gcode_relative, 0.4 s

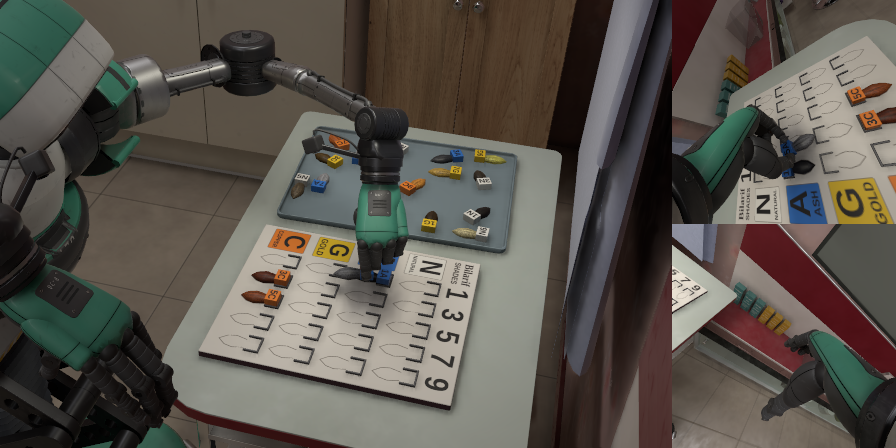R 420 -350 329, 0 0 -100, 100 0 0, 96, tips 15 -12 123, 21 106 124, 4 106 125, -13 107 122, -28 104 102. L 551 180 60, -3 8 -100, -27 96 8, 9, tips 15 -30 124, 15 -63 125, 7 -45 62, -10 -42 56, -22 -42 51. Base. Camera 752 -830 950, -19 76 -62, 97 26 2

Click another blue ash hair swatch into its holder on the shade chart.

T2 G91 G1 X16.8 Y-56.0 Z-12.6 A1.2 B0.2 C-13.3 S0.0
